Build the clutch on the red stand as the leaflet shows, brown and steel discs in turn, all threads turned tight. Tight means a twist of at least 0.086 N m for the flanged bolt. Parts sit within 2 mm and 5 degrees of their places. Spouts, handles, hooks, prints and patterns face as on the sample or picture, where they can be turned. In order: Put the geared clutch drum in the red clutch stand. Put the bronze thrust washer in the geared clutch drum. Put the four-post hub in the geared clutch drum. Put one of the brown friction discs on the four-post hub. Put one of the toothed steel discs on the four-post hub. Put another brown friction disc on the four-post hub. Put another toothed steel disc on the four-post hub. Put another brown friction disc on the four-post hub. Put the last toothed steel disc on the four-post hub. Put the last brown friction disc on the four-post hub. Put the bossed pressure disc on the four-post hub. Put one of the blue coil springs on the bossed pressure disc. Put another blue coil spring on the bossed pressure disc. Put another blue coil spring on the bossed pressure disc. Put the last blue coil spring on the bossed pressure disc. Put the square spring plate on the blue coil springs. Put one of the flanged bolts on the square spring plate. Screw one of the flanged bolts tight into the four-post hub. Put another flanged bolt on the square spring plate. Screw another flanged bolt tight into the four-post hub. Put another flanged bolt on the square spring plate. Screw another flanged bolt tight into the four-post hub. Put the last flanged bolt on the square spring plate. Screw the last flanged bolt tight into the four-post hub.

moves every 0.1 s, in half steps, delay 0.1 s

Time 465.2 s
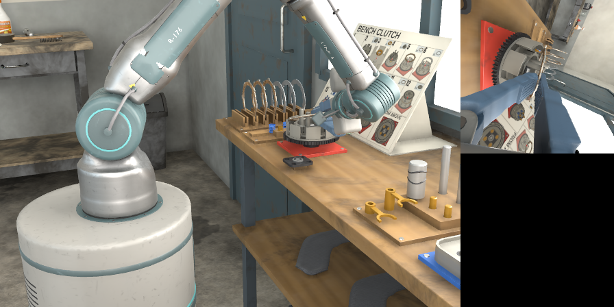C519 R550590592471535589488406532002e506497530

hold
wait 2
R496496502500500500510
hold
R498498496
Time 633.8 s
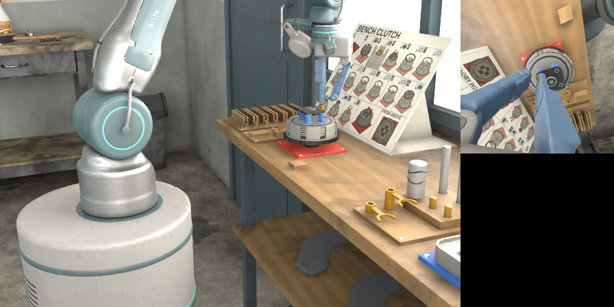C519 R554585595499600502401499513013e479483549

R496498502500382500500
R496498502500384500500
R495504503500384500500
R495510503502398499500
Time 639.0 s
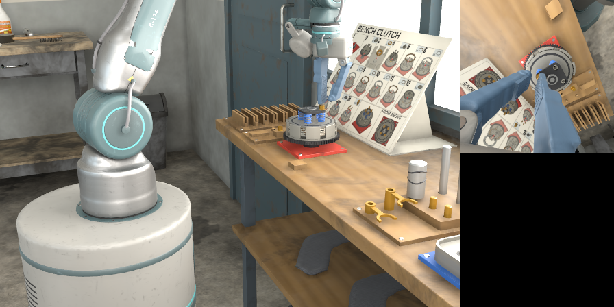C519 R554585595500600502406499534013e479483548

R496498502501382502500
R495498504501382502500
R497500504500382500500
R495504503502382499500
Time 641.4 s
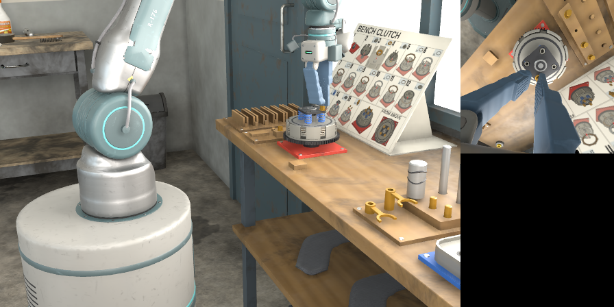C519 R552586594501600500576499564013e478482549

R494506501501620502500
R496506502499622503500
R496508502499622503500
R499506503498620501500
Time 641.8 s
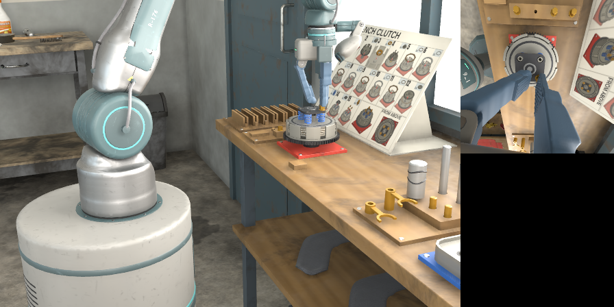C519 R552586595500600499599500486013e479483549

R499506503498612501500
R498506501498574501500
R497506499500532500500
hold
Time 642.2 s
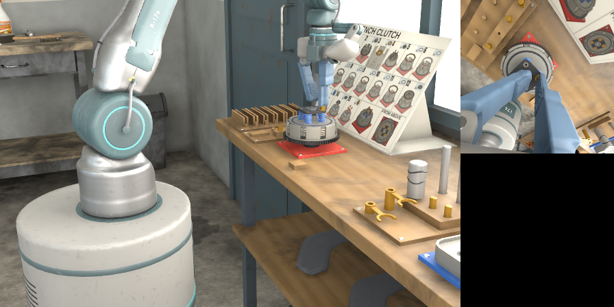C519 R552586595499600499571500430013e479483550

hold
R495496498501454502500
R494488496501408502500
R495488494500384500500
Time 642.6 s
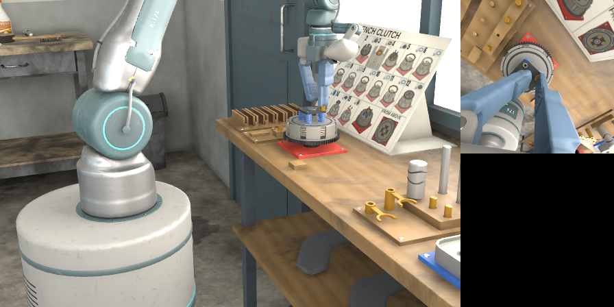C519 R552586595499600499584501446013e479483549

R497492493500382500500
R497496495500382500500
R499498494502382499500
R499498494502382499500
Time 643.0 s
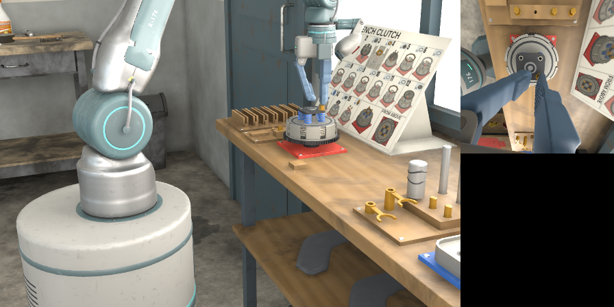C519 R552585595500600499597500526013e477482548

R502496495502382499500
R503496496499382498500
R504498498499382498500
R504498498500382500500
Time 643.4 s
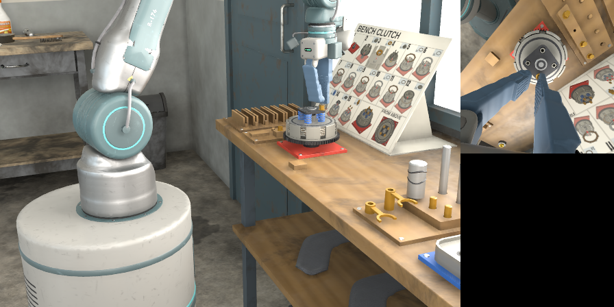C519 R552585594502600500545499589013e477482548

R504498498500382500500
R504498498500380500500
R503500501500380500500
R503500501500382500500
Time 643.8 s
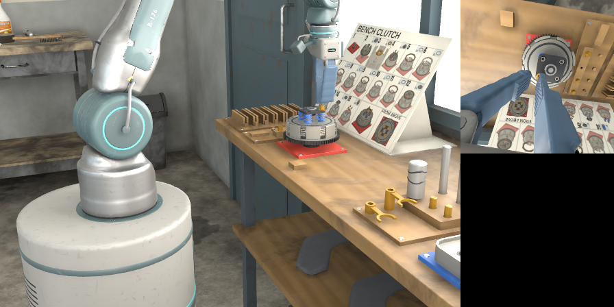C519 R553585594501600501462499593013e478482548

R502498504500382500500
R499496503500382500500
R499498503500382500500
R499498503500382500500
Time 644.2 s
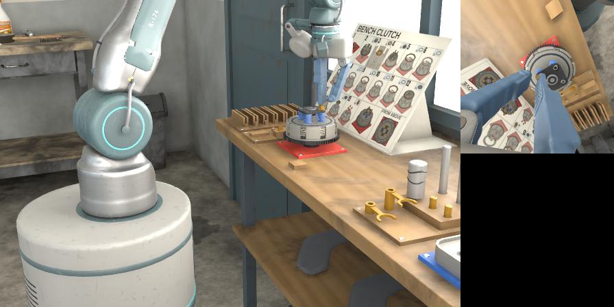C519 R554585594500600502406499534013e479483548

R497498504500382500500
R495498504500382500500
R495498503500382500500
R496504502500382500500
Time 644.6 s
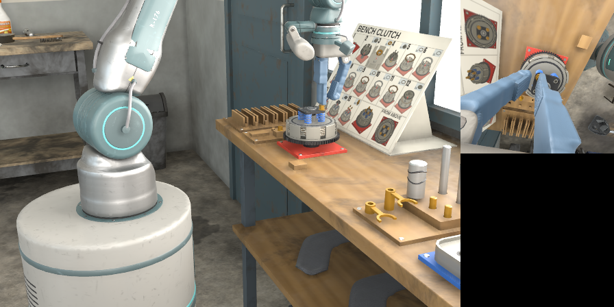C519 R553585595498600502412499452013e480483549

R496510500500398500500
R497510499500476500500
R499506498500562500500
R500508496500610500500
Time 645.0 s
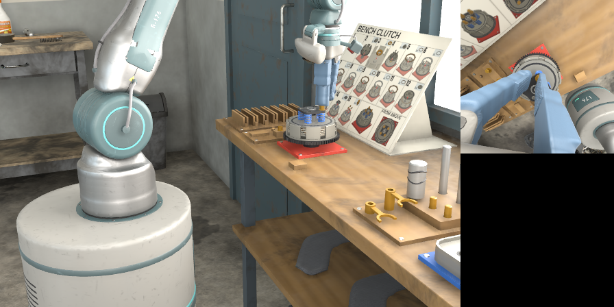C519 R553586596498600501439499421013e480484550

R502508495500620500500
R500508496500620500500
R500506496500620500500
R497506495500620500500
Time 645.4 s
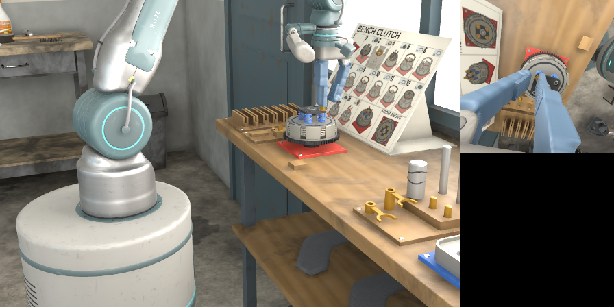C519 R554586595499600502400499490013e480483549

R497506495500622500500
R496506495500622500500
R496506495500622500500
R494506496500620500500
